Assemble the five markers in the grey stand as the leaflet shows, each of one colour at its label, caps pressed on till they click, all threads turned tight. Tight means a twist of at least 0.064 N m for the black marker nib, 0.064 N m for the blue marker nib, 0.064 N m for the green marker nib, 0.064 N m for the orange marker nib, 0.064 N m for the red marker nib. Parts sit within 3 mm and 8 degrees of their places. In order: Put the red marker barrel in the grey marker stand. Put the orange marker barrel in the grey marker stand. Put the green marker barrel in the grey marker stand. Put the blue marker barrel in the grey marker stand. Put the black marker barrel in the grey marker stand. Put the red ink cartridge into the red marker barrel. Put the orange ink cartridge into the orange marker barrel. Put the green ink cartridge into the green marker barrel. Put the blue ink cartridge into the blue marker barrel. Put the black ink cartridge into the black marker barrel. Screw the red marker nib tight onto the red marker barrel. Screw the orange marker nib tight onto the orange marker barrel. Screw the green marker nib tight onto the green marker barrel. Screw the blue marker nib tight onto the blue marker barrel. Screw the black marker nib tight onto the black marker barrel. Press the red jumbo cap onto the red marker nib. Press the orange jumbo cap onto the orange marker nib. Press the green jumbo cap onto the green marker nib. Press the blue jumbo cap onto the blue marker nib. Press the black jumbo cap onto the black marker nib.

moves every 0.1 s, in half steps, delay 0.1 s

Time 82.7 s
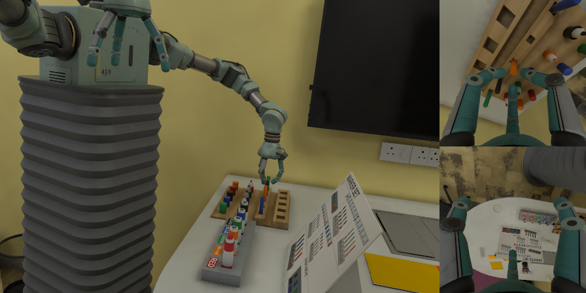C512 R448506448500600499554501584142t500418647i571541647m429541647e392469411 L552606599500600500441500419030t500523647i520488647m480488647e509513644

hold
hold
hold
L497496497
L497496495
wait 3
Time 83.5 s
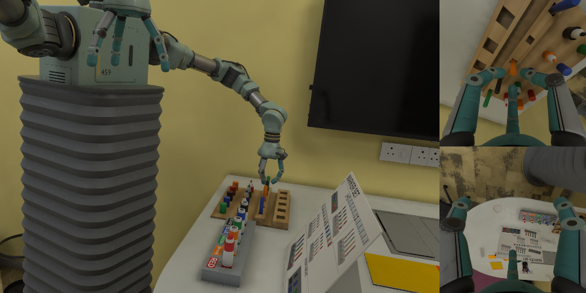C512 R448506448500600499554501584142t500418647i571541647m429541647e392469411 L552606599500600500441500419030t500523647i520488647m480488647e509513644

L496512501t500495500i495503500m505503500
L496526501
L496532501t500495500i495503500
L496526501t500495500i494503499m505503500
L496514499t500495500i494503499m505503500
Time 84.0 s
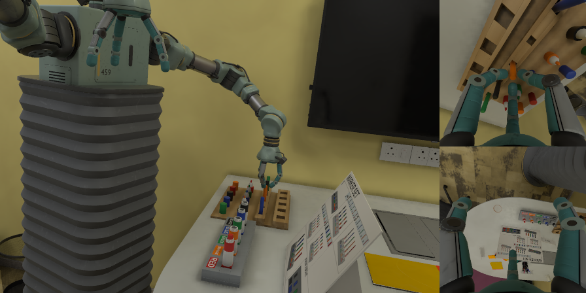C512 R448506448500600499554501584142t500418647i571541647m429541647e392469411 L552612599500600500441500419018t500517647i515491647m485491647e510515643

Lt500495500i495503500m505503500
Lt500495500i496503500m505503500
Lt500499499i499501499m502501499
Lt500496497i494504496m507504496
L498494501t500492495i489507493m512507493
